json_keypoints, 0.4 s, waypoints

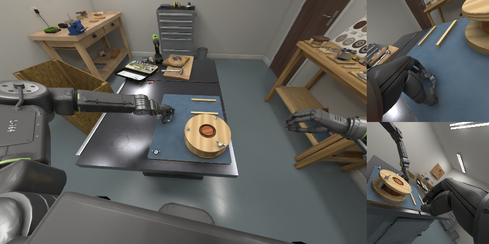R 441 -302 181, 24 52 -82, 35 74 58, 5, tips 13 31 104, 17 48 105, 3 49 105, -11 49 103, -23 51 92. L 537 165 13, -1 -19 -98, -91 41 -8, 21, tips 14 -15 91, 14 -61 92, 5 -37 55, -8 -34 50, -18 -33 45. Base. Camera 127 13 517, 62 12 -78, 18 -98 0
{"right": {"points": [412.1, -365.2, 278.9, 436.3, -311.5, 173.6, 445.2, -293.0, 188.1], "thumb": [12.5, 30.6, 104.3], "index": [17.4, 48.1, 105.2], "middle": [3.5, 48.6, 105.3], "ring": [-10.7, 49.3, 102.6], "little": [-22.7, 50.6, 92.0]}, "left": {"points": [537.6, 188.1, 130.4, 518.4, 173.2, 11.1, 555.6, 156.6, 14.2], "thumb": [14.1, -15.2, 90.9], "index": [14.1, -60.7, 91.7], "middle": [5.0, -36.8, 54.9], "ring": [-8.2, -33.8, 49.6], "little": [-17.8, -33.1, 44.7]}, "base": [0.0, 0.0, 0.000]}

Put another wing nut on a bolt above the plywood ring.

{"right": {"points": [412.2, -365.3, 278.9, 436.3, -311.6, 173.6, 445.3, -293.0, 188.1], "thumb": [12.8, 29.9, 104.1], "index": [17.3, 48.3, 105.3], "middle": [3.5, 48.7, 104.9], "ring": [-10.8, 49.2, 102.6], "little": [-22.6, 50.5, 92.0]}, "left": {"points": [537.8, 188.3, 148.5, 519.8, 172.8, 29.4, 554.8, 157.2, 32.3], "thumb": [13.3, -16.8, 90.0], "index": [14.2, -57.2, 90.7], "middle": [5.0, -36.9, 55.9], "ring": [-8.2, -34.9, 49.0], "little": [-17.8, -34.1, 44.2]}}
